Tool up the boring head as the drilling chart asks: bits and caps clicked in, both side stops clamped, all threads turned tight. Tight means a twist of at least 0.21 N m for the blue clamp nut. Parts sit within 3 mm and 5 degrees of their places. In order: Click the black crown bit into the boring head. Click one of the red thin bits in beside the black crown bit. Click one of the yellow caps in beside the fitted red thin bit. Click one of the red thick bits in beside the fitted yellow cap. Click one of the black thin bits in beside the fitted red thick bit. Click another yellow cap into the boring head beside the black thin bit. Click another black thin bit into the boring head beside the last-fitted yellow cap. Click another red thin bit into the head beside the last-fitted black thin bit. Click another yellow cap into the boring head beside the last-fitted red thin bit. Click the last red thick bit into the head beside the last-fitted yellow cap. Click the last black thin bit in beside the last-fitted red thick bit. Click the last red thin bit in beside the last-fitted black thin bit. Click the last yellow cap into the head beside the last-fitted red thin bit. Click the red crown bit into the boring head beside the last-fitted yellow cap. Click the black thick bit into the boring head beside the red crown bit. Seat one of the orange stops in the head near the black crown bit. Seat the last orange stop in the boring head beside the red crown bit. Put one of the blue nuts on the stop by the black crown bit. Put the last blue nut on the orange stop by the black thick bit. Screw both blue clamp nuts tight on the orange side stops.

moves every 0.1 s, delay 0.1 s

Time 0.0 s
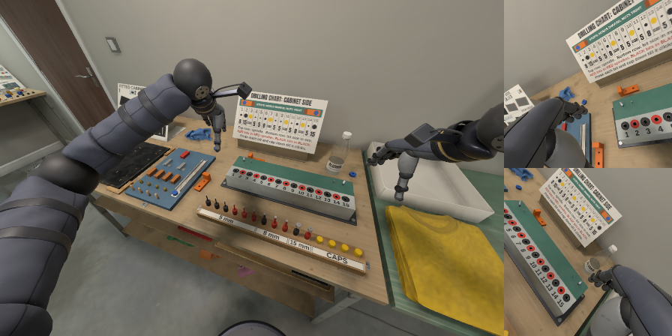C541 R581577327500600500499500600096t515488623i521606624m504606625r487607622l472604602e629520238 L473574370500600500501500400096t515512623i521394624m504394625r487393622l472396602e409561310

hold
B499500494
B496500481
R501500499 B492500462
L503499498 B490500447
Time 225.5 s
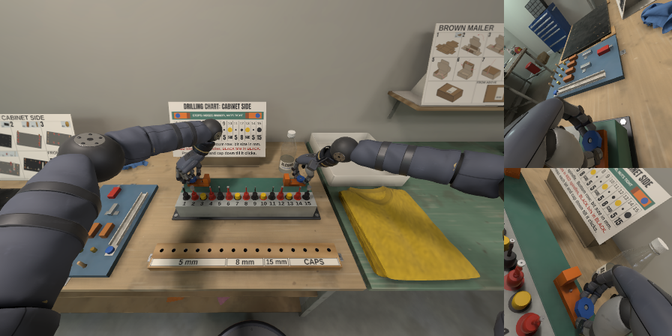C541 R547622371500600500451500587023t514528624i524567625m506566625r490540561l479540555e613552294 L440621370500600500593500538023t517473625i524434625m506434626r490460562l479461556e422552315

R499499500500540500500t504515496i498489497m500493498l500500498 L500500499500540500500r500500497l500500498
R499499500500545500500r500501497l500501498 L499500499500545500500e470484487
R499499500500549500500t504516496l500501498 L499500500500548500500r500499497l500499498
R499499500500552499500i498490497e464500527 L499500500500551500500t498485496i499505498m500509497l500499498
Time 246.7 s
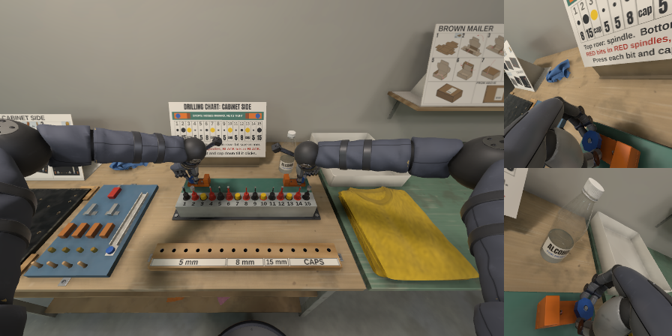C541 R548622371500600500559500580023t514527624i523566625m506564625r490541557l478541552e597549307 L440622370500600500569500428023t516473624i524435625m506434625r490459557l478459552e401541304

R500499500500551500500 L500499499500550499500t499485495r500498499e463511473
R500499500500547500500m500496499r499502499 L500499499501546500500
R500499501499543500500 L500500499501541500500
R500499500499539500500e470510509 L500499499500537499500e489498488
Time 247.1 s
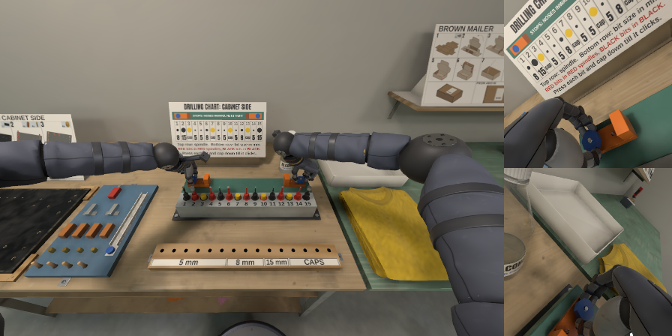C541 R548622371500600501598500521023t513527624i523565625m506564625r490542556l478542551e581553314 L440622370500600500504500400023t516472624i524434626m506434625r490457556l478459551e386544293

R501500500499535500500t507517496m500495498e472504507 L500499500499533499500e496496495
R501499500500532500500e475500505 L500499500499530499500e495506496
R501499500500531500500 L500499500500530500500e493521497
R501499501500532501500 L500499500500530499500e492534497
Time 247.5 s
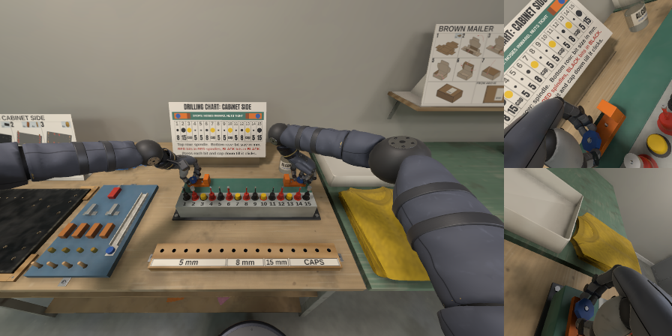C541 R547622370501600500595499469023t513527624i523565625m506565625r490543556l478542551e570555317 L440622370500600500455500411023t515472623i524434625m506433625r490457556l478459551e383544290

R501499501500532501500 L500499500499531499500e496537500
R501500500500524500500 L500499500499524499500
R502500500499512500500
hold
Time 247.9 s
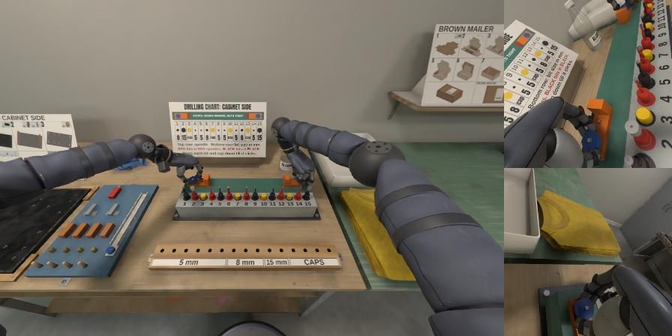C541 R547622371501600501574499433023t514528624i523566626m506565625r490543556l478542551e562559318 L440622370500600500423500436023t515473624i524435625m506434625r490457556l478459551e381557289

L500499499500500500500
R502499500500500501500
Rt507515495i499491497
hold
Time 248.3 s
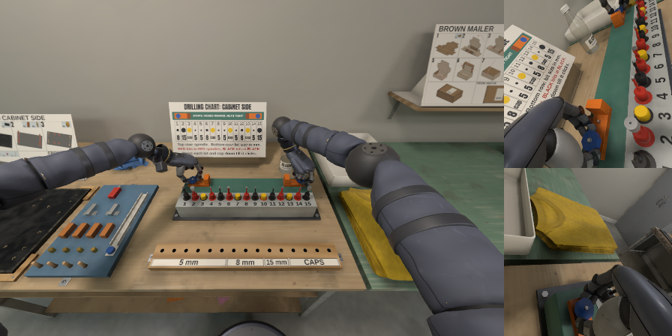C541 R547622371501600500572499431023t514528624i523566626m506565625r490543556l478542551e561560318 L440622370501600500421501438023t515472623i524434625m506434625r490457556l478459551e381557289

Lt500486497
Rt503507499i499496499m500497499 Lt500493499i499504499m500504499
R502500500500499501500t499500500i500500501m500501500 L500499500500498501500t500501500i500499500m500499500
R502500500500498501500t500499500i500502500m500502500 L500499500500497501500t500502500i500498500m500498500
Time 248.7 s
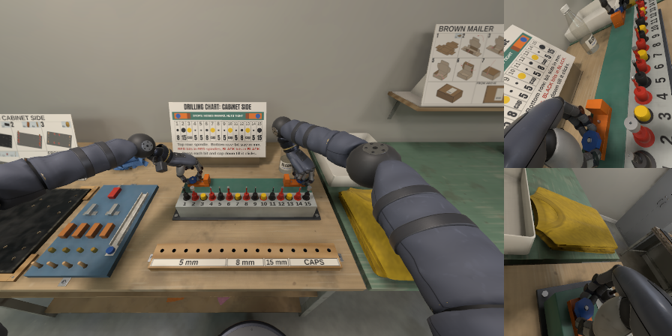C541 R547622371501600500573500431023t514527624i523566625m506565625r490543556l478542551e561560318 L440622370501600500422501438024t515473624i524434625m506433625r490457556l478459551e381557289

R501500500500497501500t500498500i500503500m500503500 L500500500500497500500t500503500i500497500m500497500
R500500500499488500500t501497500i500504500m500504500 L500500500500489500500t500503500i500497500m500497500
R500500500499476500500t502495500i500506500m500506500r500498502l500499502 L500501499500477500500t500505500i500494500m500496500r500502502l500501501
R500500499499468500500r500499504l500499503e519486497 L501500499500470500500t500503500i499496500r500501504l500501503
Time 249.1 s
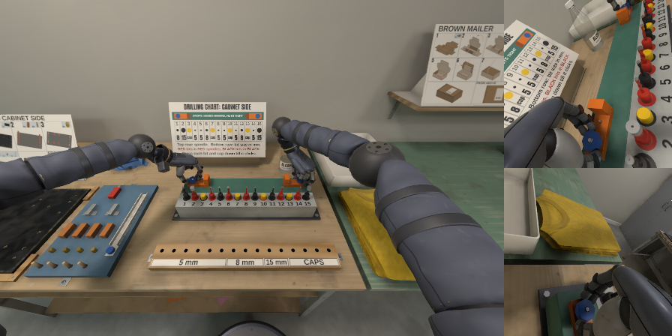C541 R547622371501600500578500438030t513524624i523569626m506568625r490543556l478542551e563559318 L439622370500600500427500431030t515476624i524431626m506430625r490457556l478459551e380556289

R500500498500466501500r500498507l501497504 L501499498500468500500t500502500m500498500r500503504l501503504e499491498
R500500499500466501500l501499505 L501499499500468500500r500501506l501501506
R500499500500465500500r500500504 L500500501500466500500r500501503l500500504
R499500500500461500500r500500502l500500503 L501500501500462500500r500500502l500500502
